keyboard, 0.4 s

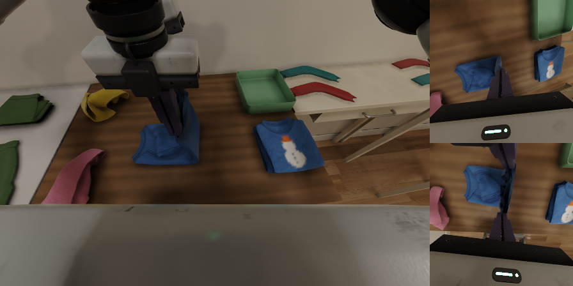R -86 247 190, 0 100 0, 100 0 2, 3. L -93 247 324, 24 97 -7, 97 -24 3, 4. Base. Head 0 58. Camera 423, 0 85 53, 100 0 0

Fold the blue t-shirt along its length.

R> x3 L> d1 r1 w1 x4 B 0 0 0.3
